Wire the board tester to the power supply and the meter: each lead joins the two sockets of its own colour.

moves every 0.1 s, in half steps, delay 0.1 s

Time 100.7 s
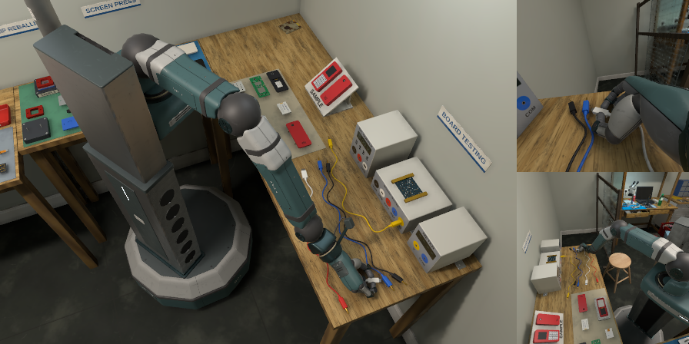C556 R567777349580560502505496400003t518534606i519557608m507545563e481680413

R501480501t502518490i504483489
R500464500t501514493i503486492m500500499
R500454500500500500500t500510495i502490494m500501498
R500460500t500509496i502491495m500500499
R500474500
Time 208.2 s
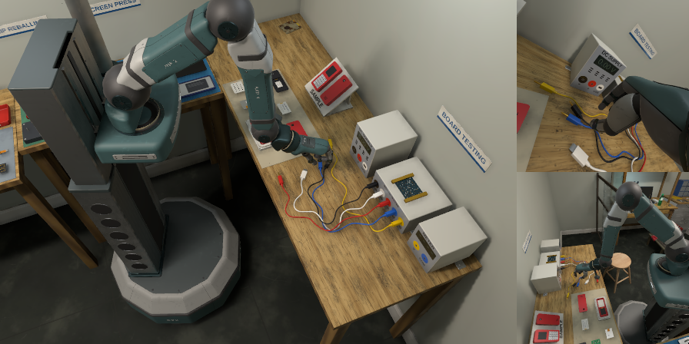C556 R536763440525597501597475493013t515527624i516566626m507543574e479632439

R495508517495492509500
hold
R499500501500500500500
hold
R501500501
R506506503503502500500
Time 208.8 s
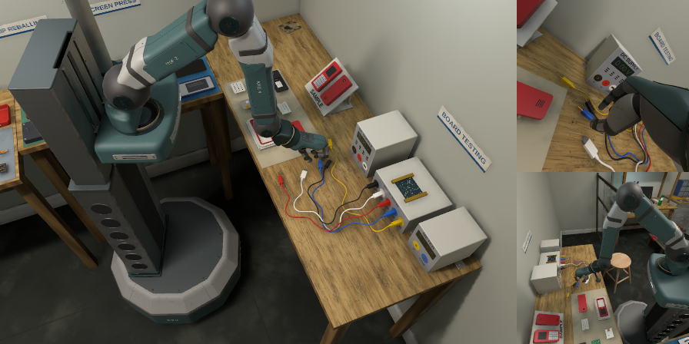C556 R535764443520598499598480499013t515527624i516566626m507543574e478632440

R509514503506504500500
R513520504506506500500
R514526505507506498500
R509526503
R504524501
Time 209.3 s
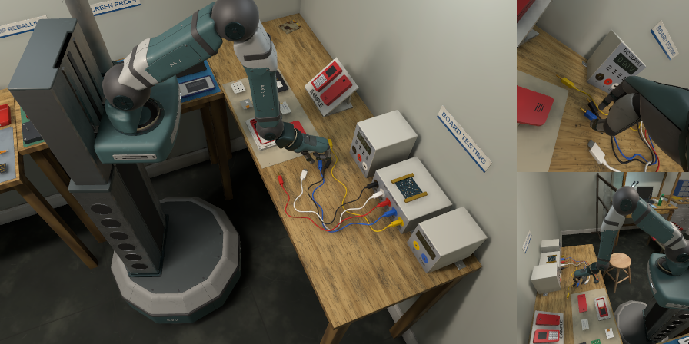C556 R537768444520598503598480495013t515527624i515566626m507543574e481636440

R500516500
R500512500501500501500
R503506500502500507500
R503508500500500514500
R506510500502502521500i499501500
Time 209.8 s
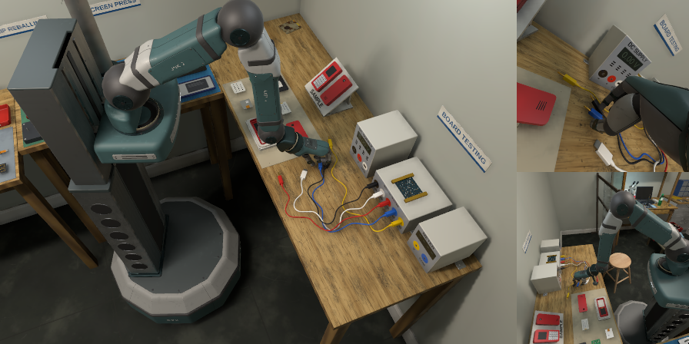C556 R538771445518598504598482494013t515527624i516565625m507543574e483638440

R507512498502502527500i499502500
R506514500502502524500i499504501
R504516498502502518500t500505500i499501501
R504506498500500511500i500498501
Ri500496500
